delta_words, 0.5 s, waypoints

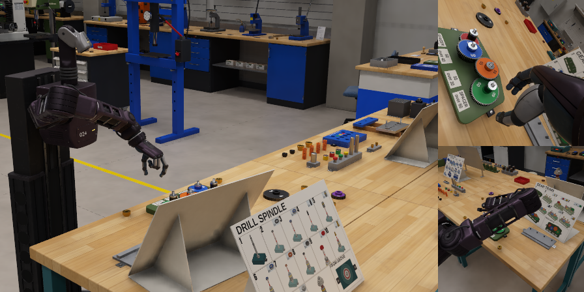R -212 656 1843, 0 100 -2, 99 0 -16, 42, tips 12 12 105, 20 67 105, 5 66 105, -9 34 55, -18 33 50. Base. Camera 1671, 0 29 96, 100 -2 0

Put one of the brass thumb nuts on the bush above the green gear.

R left 91 down 77 near 15 tipaway 1 ccw 34 tipleft 1 close 1t500500500i500500500m500499500r500500500l500500500 B500500500
